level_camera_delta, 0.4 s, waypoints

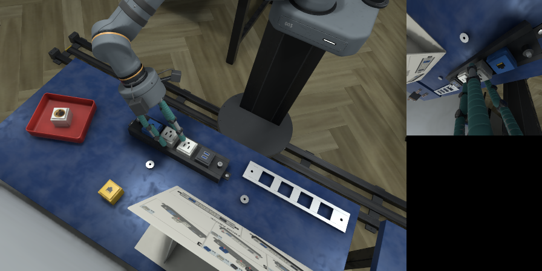R -34 680 376, 43 86 -26, -76 50 41, 52. Camera 751, 7 87 48, 100 -8 0

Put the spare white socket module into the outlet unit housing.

R500507499500500500495
